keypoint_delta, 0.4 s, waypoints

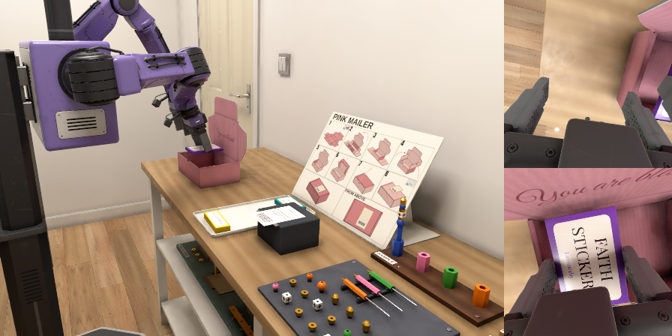R -182 364 1448, 30 94 16, 47 0 -88, 84. L -276 332 1579, 15 99 8, 47 0 -88, 94. Base. Camera 474, 0 30 95, 100 0 0

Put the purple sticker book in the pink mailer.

R500552499503500497499500505 L500500500 B500500500
